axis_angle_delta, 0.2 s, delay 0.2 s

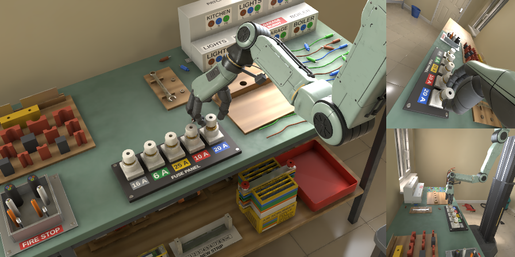R 520 112 92, 0 0 -100, 25 97 0, 35, tips 20 29 149, 30 83 150, 8 83 150, -13 48 80. Base. Camera -283 536 975, 64 -29 -71, -47 -88 -6

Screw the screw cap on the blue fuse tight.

position: 0.1 0.1 -0.2; rotation: -0.01 0.01 1.00 38.4; gripper: 3.5; thumb: 0.0 0.0 0.0; index: 0.0 0.0 0.0; middle: 0.0 0.0 0.0; ring: 0.0 0.0 0.0
base: 0.0 0.0 0.0
